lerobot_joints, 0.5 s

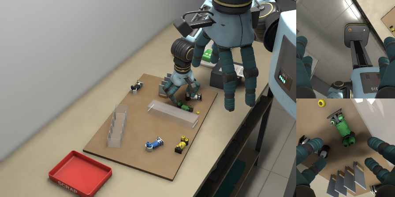R joints 59 105 -101 124 68 -55 20, 243 -454 67, -4 -7 -100, 99 11 -5, 62, tips 18 -40 122, 19 39 123, -19 39 122, -19 -40 123. L joints 155 10 -147 47 -24 115 -72, 463 197 634, 0 0 -100, 0 -100 0, 112, tips 19 66 131, 19 -66 131, -19 -66 131, -19 66 131. Torso joints 777. Base. Camera 766 705 1040, -25 -75 -61, -95 32 0
{"right_j1.pos": 58.9, "right_j2.pos": 105.3, "right_j3.pos": -101.5, "right_j4.pos": 123.8, "right_j5.pos": 67.9, "right_j6.pos": -55.4, "right_j7.pos": 19.7, "right_grip.pos": 56, "right_thumb_x.pos": 18.3, "right_thumb_y.pos": -39.5, "right_thumb_z.pos": 122.4, "right_index_x.pos": 18.6, "right_index_y.pos": 38.8, "right_index_z.pos": 122.5, "right_middle_x.pos": -18.6, "right_middle_y.pos": 39.1, "right_middle_z.pos": 122.4, "right_ring_x.pos": -18.6, "right_ring_y.pos": -39.6, "right_ring_z.pos": 122.5, "left_j1.pos": 155.3, "left_j2.pos": 9.9, "left_j3.pos": -146.6, "left_j4.pos": 46.6, "left_j5.pos": -23.5, "left_j6.pos": 115.0, "left_j7.pos": -72.3, "left_grip.pos": 100, "left_thumb_x.pos": 18.6, "left_thumb_y.pos": 66.1, "left_thumb_z.pos": 131.1, "left_index_x.pos": 18.6, "left_index_y.pos": -66.1, "left_index_z.pos": 131.0, "left_middle_x.pos": -18.6, "left_middle_y.pos": -66.1, "left_middle_z.pos": 131.0, "left_ring_x.pos": -18.6, "left_ring_y.pos": 66.1, "left_ring_z.pos": 131.0, "t1.pos": 776.8, "forward.pos": 0.0, "left.pos": 0.0, "turn_left.pos": 0.0}

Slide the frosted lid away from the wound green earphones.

{"right_j1.pos": 58.3, "right_j2.pos": 96.4, "right_j3.pos": -96.3, "right_j4.pos": 122.0, "right_j5.pos": 70.7, "right_j6.pos": -56.5, "right_j7.pos": -9.7, "right_grip.pos": 56, "right_thumb_x.pos": 18.4, "right_thumb_y.pos": -39.8, "right_thumb_z.pos": 122.4, "right_index_x.pos": 18.6, "right_index_y.pos": 39.2, "right_index_z.pos": 122.7, "right_middle_x.pos": -18.6, "right_middle_y.pos": 39.3, "right_middle_z.pos": 122.6, "right_ring_x.pos": -18.6, "right_ring_y.pos": -39.6, "right_ring_z.pos": 122.6, "left_j1.pos": 155.5, "left_j2.pos": 10.0, "left_j3.pos": -146.5, "left_j4.pos": 46.8, "left_j5.pos": -23.5, "left_j6.pos": 115.0, "left_j7.pos": -72.2, "left_grip.pos": 100, "left_thumb_x.pos": 18.6, "left_thumb_y.pos": 66.1, "left_thumb_z.pos": 131.1, "left_index_x.pos": 18.6, "left_index_y.pos": -66.1, "left_index_z.pos": 131.0, "left_middle_x.pos": -18.6, "left_middle_y.pos": -66.1, "left_middle_z.pos": 131.0, "left_ring_x.pos": -18.6, "left_ring_y.pos": 66.1, "left_ring_z.pos": 131.0, "t1.pos": 776.8, "forward.pos": 0.2, "left.pos": -0.1, "turn_left.pos": 0.0}
